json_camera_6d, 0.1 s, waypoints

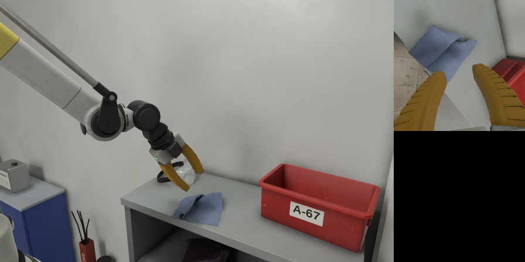R -13 146 819, 48 72 51, 63 -68 37, 48. Camera 493, -1 -96 -27
{"arm": {"position": [-0.013, 0.146, 0.819], "rotation": [-0.618, -0.141, 0.774, 0.625, -0.685, 0.375], "gripper": 0.048}}

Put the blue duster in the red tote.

{"arm": {"position": [0.002, 0.163, 0.817], "rotation": [-0.290, -0.454, 0.843, 0.885, -0.462, 0.056], "gripper": 0.045}}
